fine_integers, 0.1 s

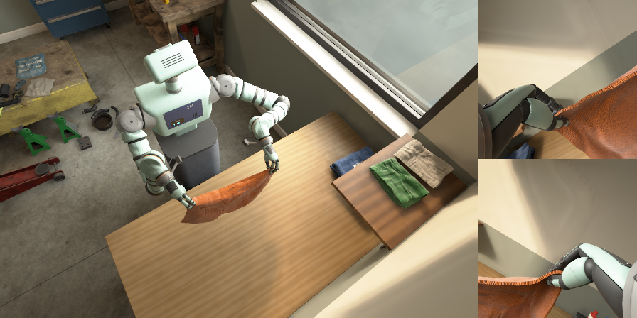R 532 -153 457, 52 30 -80, 84 -5 54, 0, tips 12 30 106, 19 40 105, 4 41 106. L 522 211 349, 44 -19 -88, -89 -17 -41, 0, tips 13 -30 106, 19 -42 106, 4 -42 106. Base. Camera 864 -174 1342, -41 26 -88, 49 87 3
53232,-15341,45652,19516,20353,9147,0,1184,3017,10568,1867,3972,10475,434,4067,10575,52230,21136,34945,-21759,19217,-7079,0,1344,-3002,10565,1874,-4206,10552,435,-4177,10580,0,0,0

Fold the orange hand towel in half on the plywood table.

52807,-15401,42981,19842,21157,9233,8,1544,5649,9476,1523,2509,9752,436,3266,10150,52286,21900,36037,-21196,19578,-5885,0,1527,-5652,9472,1543,-2551,9738,422,-3321,10086,1,6,4
